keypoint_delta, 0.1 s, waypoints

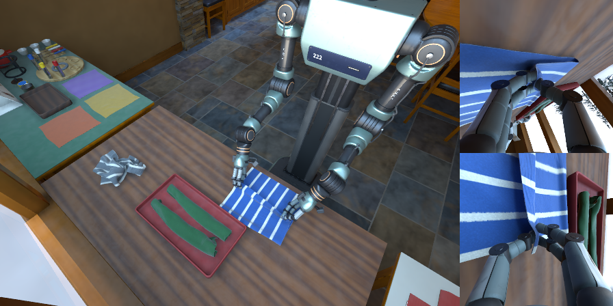R 42 910 531, -10 75 -66, -49 -61 -62, 0, tips 0 -4 143, 12 7 145, -12 5 145. L 236 910 379, -61 75 -25, -16 -43 -89, 0, tips 0 3 143, 12 -3 145, -12 -4 145. Base. Camera 1724, 0 78 62, 100 0 0

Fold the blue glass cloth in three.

R499500502499501502499501502t500514492i500487494m500488494 L502500499502501500502500500t500486491i500513494m500513493 B500500500
